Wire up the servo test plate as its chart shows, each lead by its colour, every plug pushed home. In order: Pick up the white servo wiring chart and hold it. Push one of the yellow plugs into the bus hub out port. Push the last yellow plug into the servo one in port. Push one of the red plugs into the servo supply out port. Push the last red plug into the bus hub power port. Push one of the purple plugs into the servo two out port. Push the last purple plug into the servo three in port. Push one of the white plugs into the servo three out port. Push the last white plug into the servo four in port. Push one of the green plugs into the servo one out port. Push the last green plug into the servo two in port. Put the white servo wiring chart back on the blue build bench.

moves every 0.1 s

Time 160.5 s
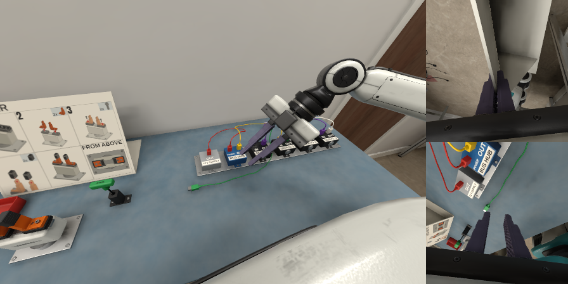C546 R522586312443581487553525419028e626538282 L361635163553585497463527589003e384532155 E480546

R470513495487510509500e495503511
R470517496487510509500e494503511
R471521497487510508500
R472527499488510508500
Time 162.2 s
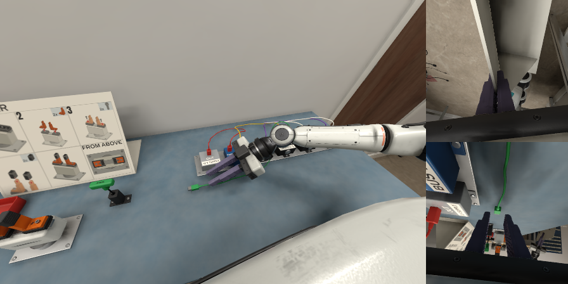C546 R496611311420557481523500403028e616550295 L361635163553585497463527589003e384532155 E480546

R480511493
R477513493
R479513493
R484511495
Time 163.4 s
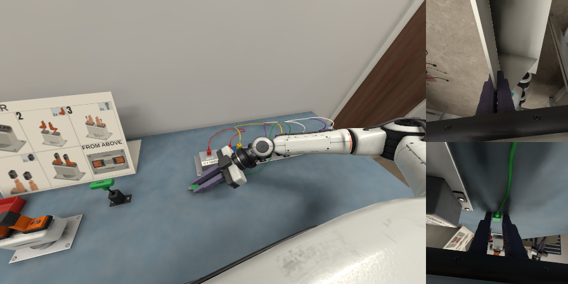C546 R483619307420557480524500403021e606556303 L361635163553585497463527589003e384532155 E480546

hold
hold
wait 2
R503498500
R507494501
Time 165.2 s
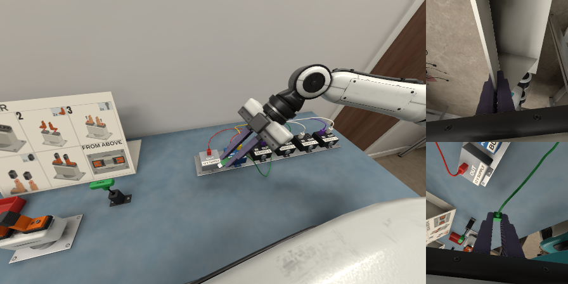C546 R509585310443581485557526422015e618538294 L361635163553585497463527589003e384532155 E480546

R520494509513489492500
R521496510513489492500
R520498511513489492500
R520499513513489492500
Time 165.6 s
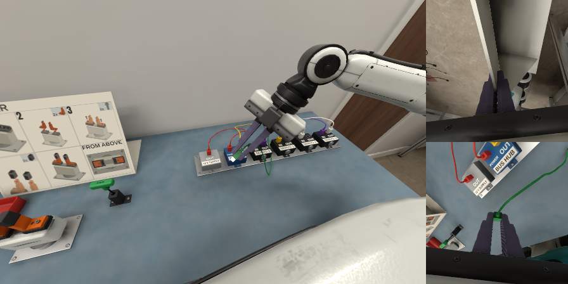C546 R517583314454589493571532437015e618536294 L361635163553585497463527589003e384532155 E480546

R520500514513490491500
R519500515513490491500
R518500516513489492500
R518501517513489492500
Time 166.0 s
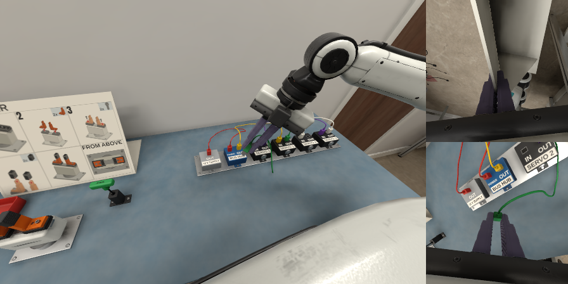C546 R526583320466594505584533456015e619535293 L361635163553585497463527589003e384532155 E480546

R517501518513489492500e502497497
R516502519514489492500e501496497
R515505519514489492500
R514508519513490492500
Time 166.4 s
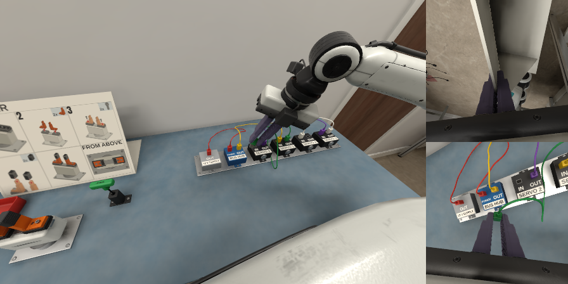C546 R534584330476595522594528481015e620534291 L361635163553585497463527589003e384532155 E480546

R513511519513490492500
R512512520514489492500
R511512520514489492500
R510512520513490492500
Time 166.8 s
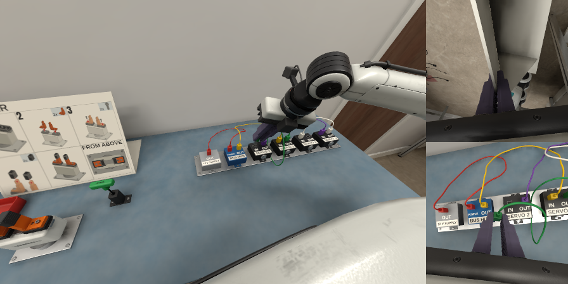C546 R539588337482592535598519499015e622536289 L361635163553585497463527589003e384532155 E480546

R508512519513490492500
R507512518512490492500
R506514515510491494500
R504517512508493495500
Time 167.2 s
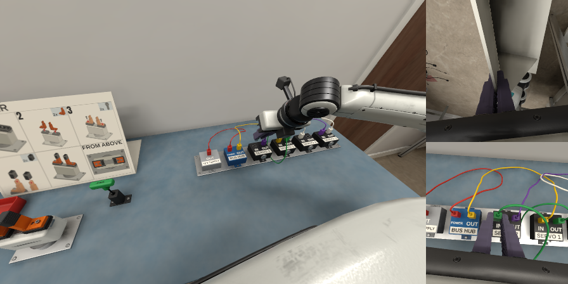C546 R542595346486585551598505519015e623538288 L361635163553585497463527589003e384532155 E480546

R502517508506496497500
R501516504504498499500
R501513501
R501509500
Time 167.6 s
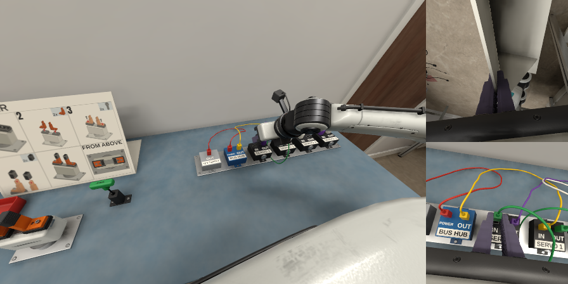C546 R543602349487582556597500523015e623540287 L361635163553585497463527589003e384532155 E480546

hold
R500502500
hold
hold
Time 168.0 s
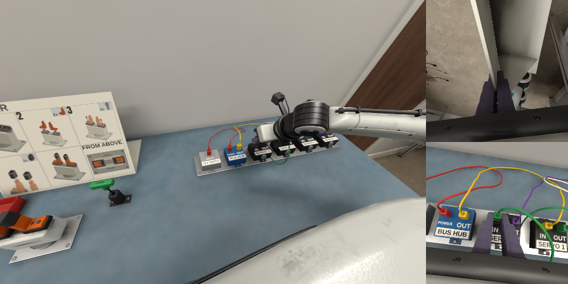C546 R543603349486582556597500523015e623540287 L361635163553585497463527589003e384532155 E480546

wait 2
R501501500
R501504500
R501506499
R500505500
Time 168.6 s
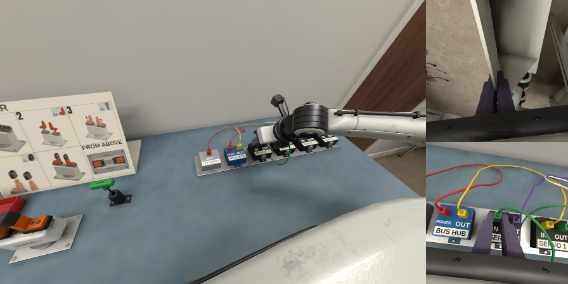C546 R543605348487582555597500523015e623540287 L361635163553585497463527589003e384532155 E480546

R500505500
R500505500
R500505500
R500507500
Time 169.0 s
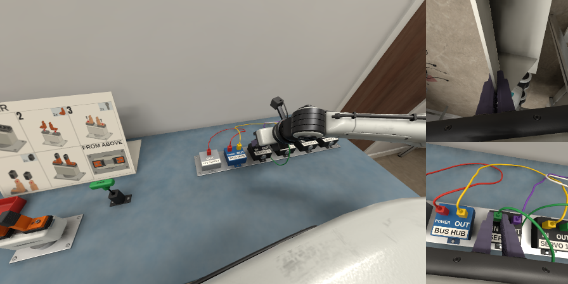C546 R543606349486582556597500523015e623541287 L361635163553585497463527589003e384532155 E480546

R500508500
R500508500
R500509500
R500511500
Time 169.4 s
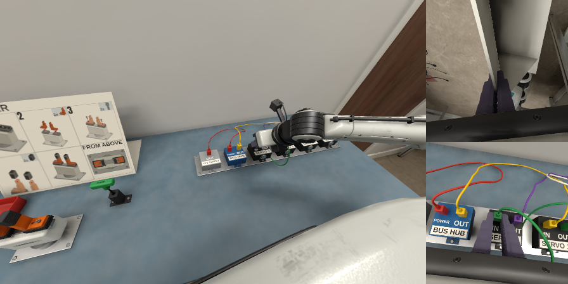C546 R543607349487581557597500523015e623541288 L361635163553585497463527589003e384532155 E480546

R500513500
R500513500
R500511500
hold
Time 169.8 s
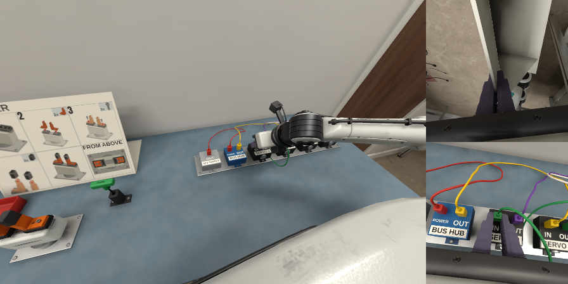C546 R543609349487581557597500523015e623542288 L361635163553585497463527589003e384532156 E480546

hold
hold
hold
hold
hold
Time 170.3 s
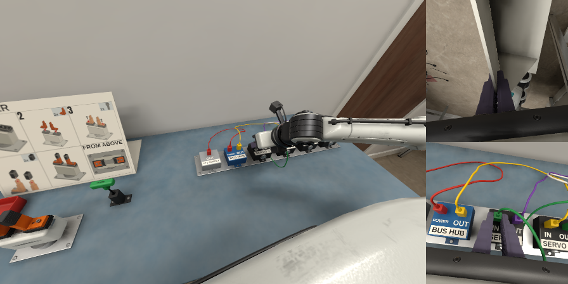C546 R543608349487581557597500523015e623542288 L361635163553585497463527589003e384532156 E480546

R500506500498500500500
R500501500499500500513
R500500500
hold
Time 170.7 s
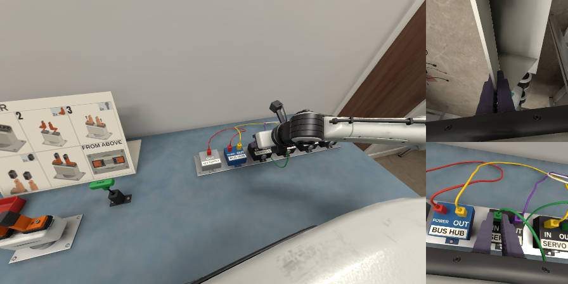C546 R543608348487581557597500523015e623541287 L361635163553585497463527589003e384532155 E480546

hold
hold
hold
hold
R501497497
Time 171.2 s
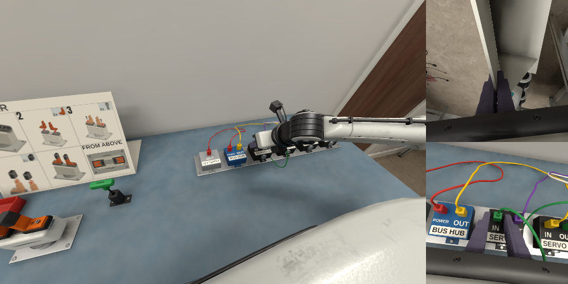C546 R543608348487581557597500523028e623541287 L361635163553585497463527589003e384532155 E480546

R502492494499499500500
R502485490498499499500
R503479486496499499500
R504471483494498498500
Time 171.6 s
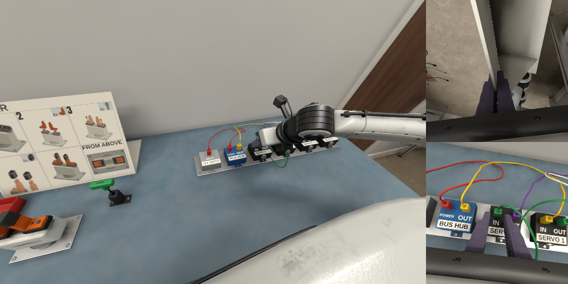C546 R544602344487583554597500524028e625540285 L361635163553585497463527589003e384532155 E480546

R505464481493497498500
R505459484491497497500
R505456488490496497500
R507454496490496497500
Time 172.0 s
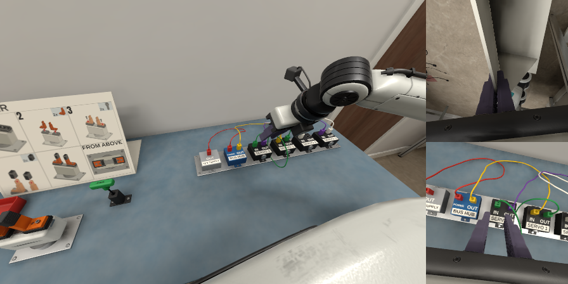C546 R546584337487590543596500529028e625536284 L361635163553585497463527589003e384532155 E480546

R511453503491497497500e491487512
R515453509493497498500e491486511
R519454515495498498500e492488510
R523457519496499498500e492489510
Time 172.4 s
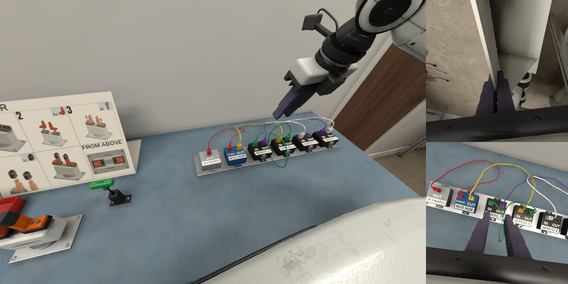C546 R552566340489594533594500533028e622531288 L361635163553585497463527589003e384532155 E480546

R524460521497499499500
R521466518498499499500
R517473515499500499500
R512482510
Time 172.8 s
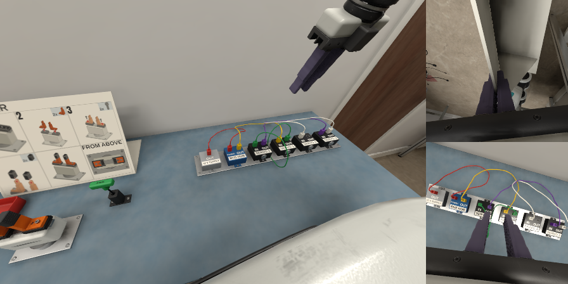C546 R562548348489595528594501535028e618527292 L361634163553585497463527589003e384532155 E480546

R507489506500500499500
R504495504
R501498502
hold
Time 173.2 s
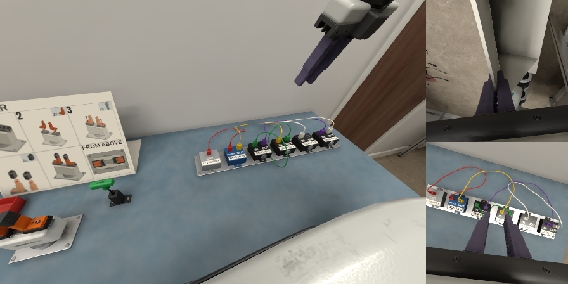C546 R564544350490596527594500535028e617525293 L361634163553585497463527589003e384532155 E480546

R500500500
B499500500
B495500500
B487500500
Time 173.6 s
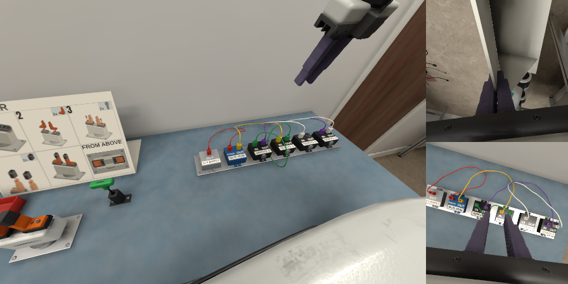C546 R564544350490596528594500535028e617525293 L361634163553585497463527589003e384532154 E480546

B478500500
B469500500
B461500500
B453500500
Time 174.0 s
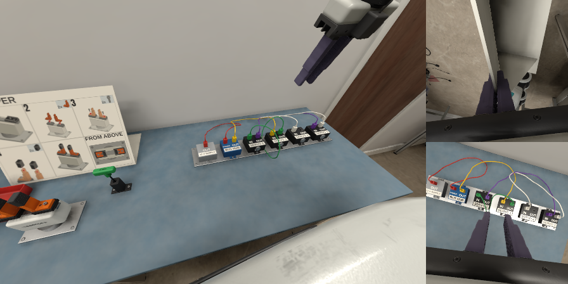C546 R564545350490596528594500535028e617525293 L361634163553585496463527589003e384532155 E480546

B447500500
B442500500
B438500500
B435500500
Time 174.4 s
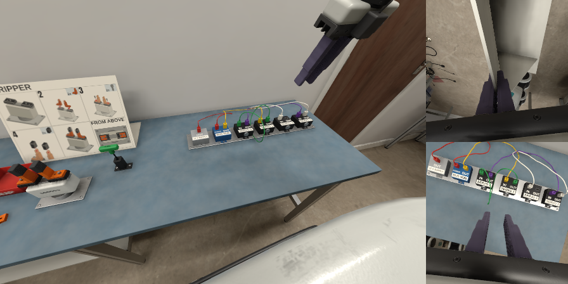C546 R564544350490596528594500535028e617525293 L361634163553585497463527589003e384532155 E480546

B433500500
B433500500
B434500500
B435500500
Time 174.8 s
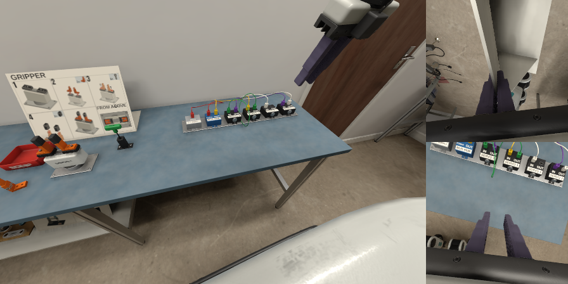C546 R564544350490596528594500535028e617525294 L361635163553585497463527589003e384532155 E480546

B438500500
B443500499
B449500499
B455500500
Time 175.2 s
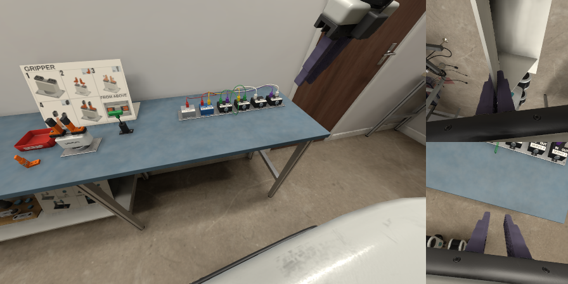C546 R564544350490595528594500535028e617525294 L361635163553585497463527589003e384532155 E480546

B462500500
B470500500
B478500500
B487500500
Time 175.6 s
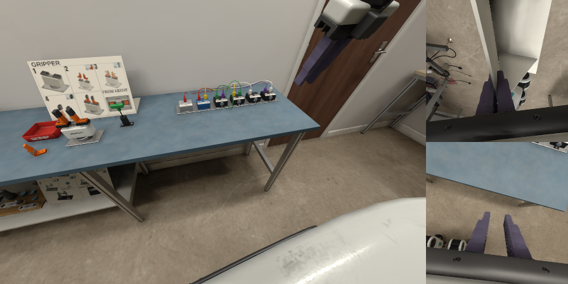C546 R564544350490595528594500535028e617525294 L361635163553585497463527589003e384532155 E480546

R500501501
hold
hold
hold
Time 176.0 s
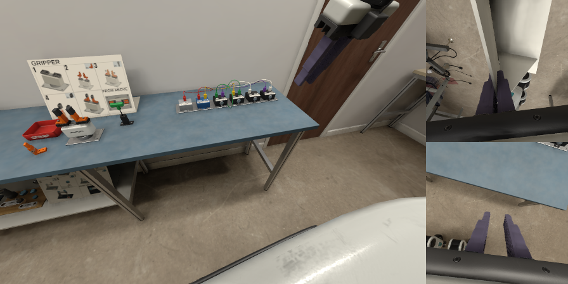C546 R564545350490596528594500535028e617525293 L361634163553585497463527589003e384532155 E480546

hold
hold
hold
L499498504
L498497509
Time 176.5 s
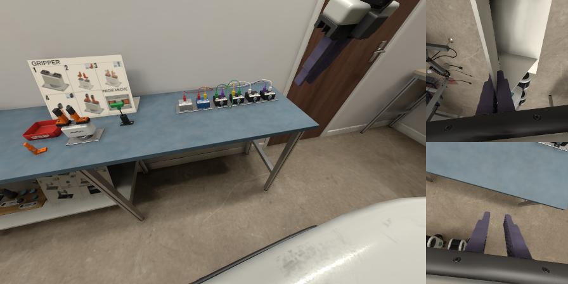C546 R564544350490596528594500535028e617525293 L361634164553585497463527589003e384532155 E480546

L496496516
L494494522
L492492529501499500500
L490491535
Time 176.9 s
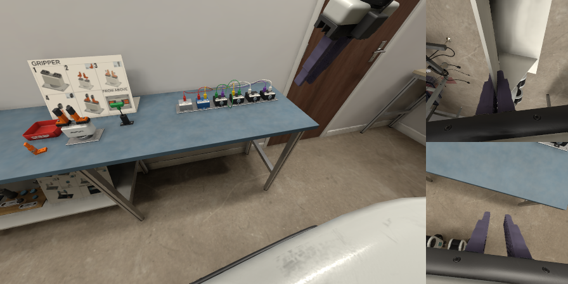C546 R564544350490596528594500535028e617525293 L359632171553585497463527589003e382532158 E480546

L488490541501499500500
L488489545501499500500
L488489548501499501500
L487489548501499501500
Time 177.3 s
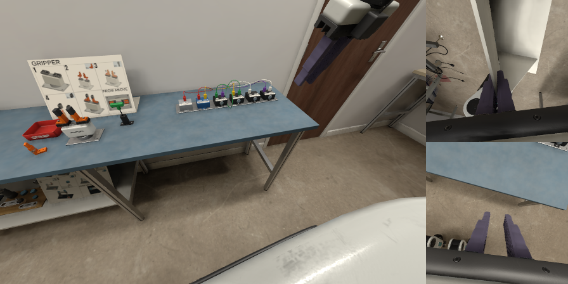C546 R564544350490596528594500535028e617525293 L353628193553585498461526588003e377535165 E480546

L487488548501499500500
L488488548501498500500
L491487546
L495485544
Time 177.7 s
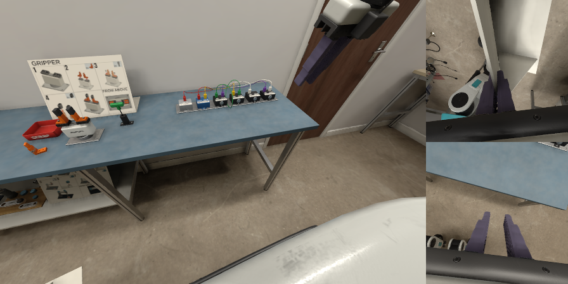C546 R564544350490596528594500535028e617525293 L348623211553585500459526588003e372538176 E480546

L502482541501500500500
L507479539502500500500
L513477535502501500500
L519474533501502500500
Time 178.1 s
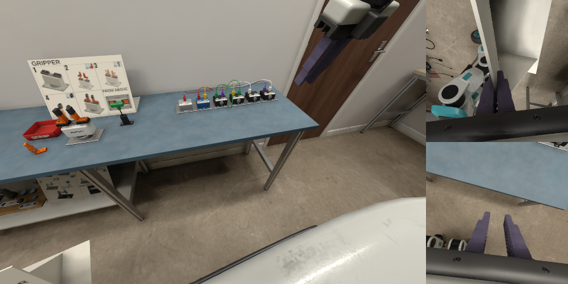C546 R564544350490596528594500535028e617525293 L351614231552586501459524588003e370539182 E480546

L524472530500502499500
L528470529501502499500
L529470529501502499500
L529470528501502499500
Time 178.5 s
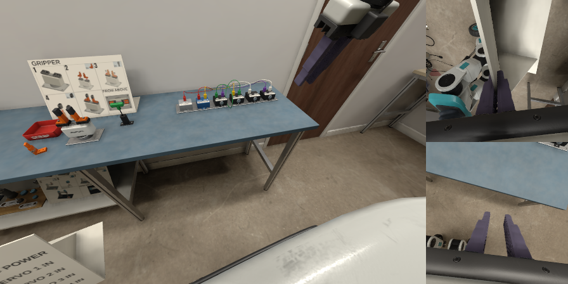C546 R564544350490596528594500535028e617525293 L362601244551586499462524589003e370538183 E480546

L530470528500502499500
L530470528500502499500
L531471527
L533473525501501499500
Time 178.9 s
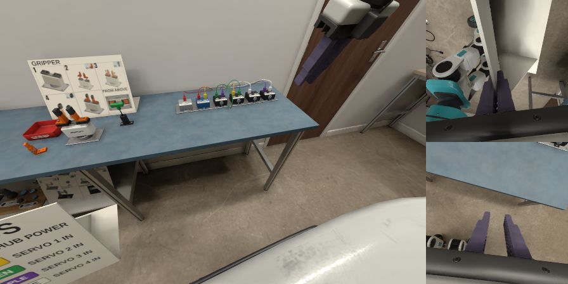C546 R564545350490596528594500535028e617525293 L374590255552586497464524590003e368538189 E480546

Re500501500 L535474523e498494513
L537477521500499499500
L540479519500498499500
L543481516500497499500
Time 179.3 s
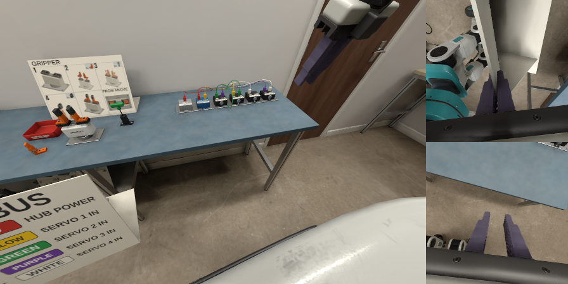C546 R564545350490596528594500535028e617526293 L390579265552585498464525590003e368536195 E480546

L544483514500496499500
L546484513500496499500
L546484513500496499500
L547485513500495499500e500493515
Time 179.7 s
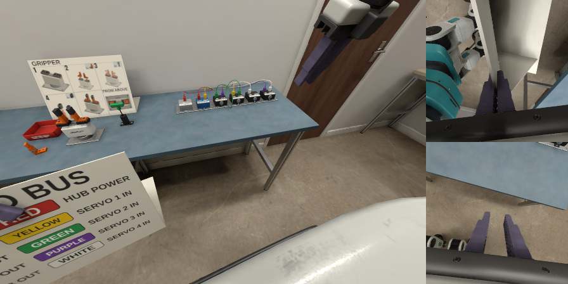C546 R564545350490596528594500535028e617526294 L410572271552585501458525587003e367535200 E480546

L547485513500495499500e500492518
L547485512500495499500e501492522
L546485512499496499500e502490526
L546485513499496499500
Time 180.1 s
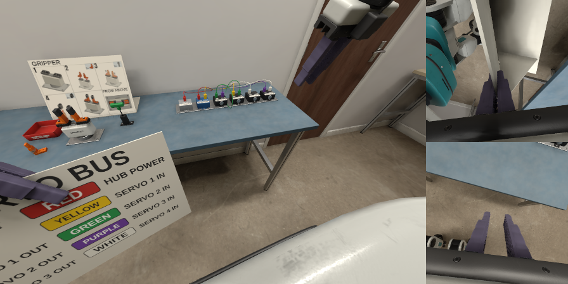C546 R564545350490596528594500535028e617526294 L434565277552585504451526583003e368531210 E480546

L546485513500495499500
L545485512501495499500
L542486511500496499500
L537488510500497499500e511485528
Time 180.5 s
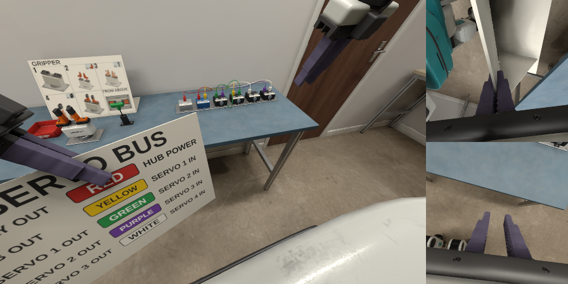C546 R564545350490596528594500535028e617526294 L454559283552585508445527579003e371526224 E480546

L530490509500497499500e510485521
L523492507500497500500
L516494505
L511495503
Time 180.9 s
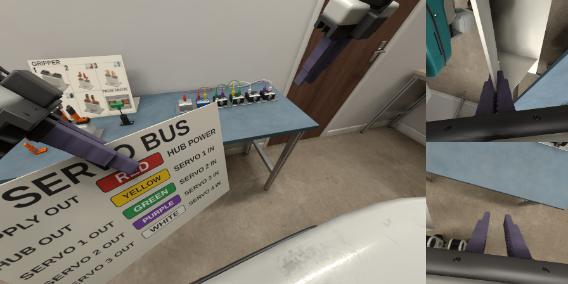C546 R564545350490596528594500535028e617526293 L465556286552585510442527577003e375520233 E480546

L505497501500500499500
hold
hold
hold
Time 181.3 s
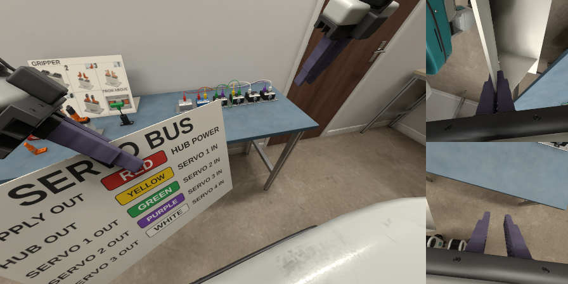C546 R564545350490596528594500535028e617526293 L466555286553585510442527577003e376520233 E480546

hold
B502500495
B506500487
B509500477
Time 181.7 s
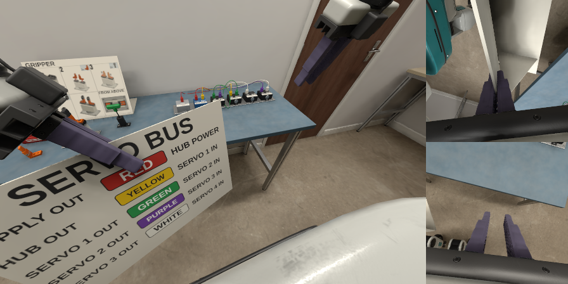C546 R564545350490596528594500535028e617526294 L466555286552585510442527577003e376520232 E480546

R501501501 B512500468
L501499500 B516499459
B519499452
B522499445
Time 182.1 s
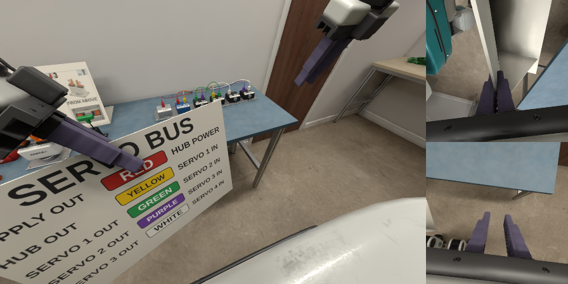C546 R564545350490596528594500535028e616526295 L466555286552585510442527577003e376520230 E480546

R501500500 B524499438
L500499501 B526498432
B528498428
B529498425
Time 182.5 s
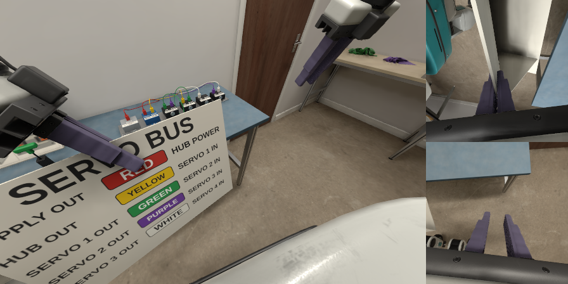C546 R565545350490595528594500535028e615526295 L466555286552585510442527577003e376520228 E480546

B530498422
R501500499 B530498421
B530498421
B530497422
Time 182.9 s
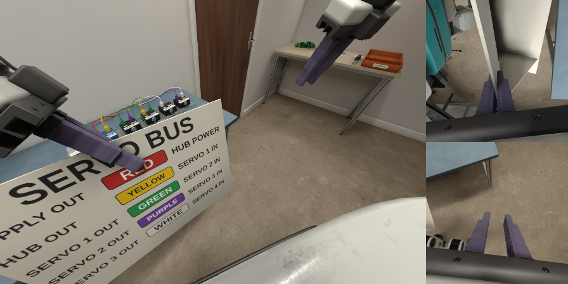C546 R565545350490596528594500535028e618526293 L466555286552585509442527577003e376520234 E480546

B530498424
R500500500 B528498428
B526498432
B524498437
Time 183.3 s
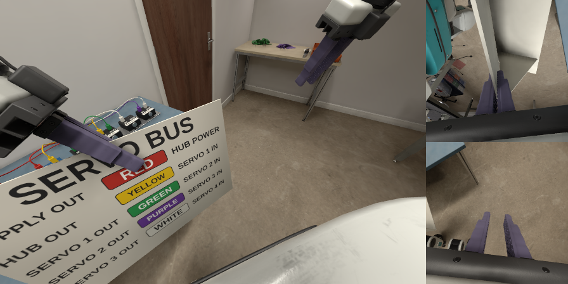C546 R565545350490596528594500535028e616526294 L466555286552585509442527577003e376520229 E480546

R500500500 B522499443
B519500451
B516500459
B513499467
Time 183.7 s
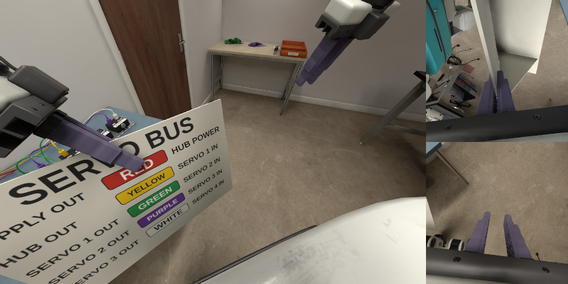C546 R564545350490596528594500535028e617526294 L466555286552585509442527577003e376520231 E480546

R500500500 L500499499 B509499476
B505500485
R498499499 L499499498 B503500495
R498499499 B506500507
